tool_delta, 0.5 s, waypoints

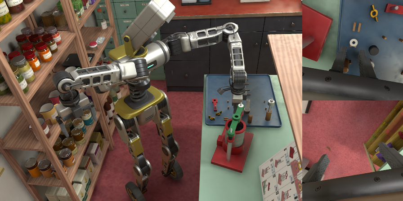R -356 760 767, 0 100 0, 80 0 60, 110. L 319 1064 1101, 0 100 0, 21 0 98, 27. Base. Camera 2031, -7 65 75, 99 11 0

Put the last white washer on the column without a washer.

R500500500 L498504536500500499500 B500500500
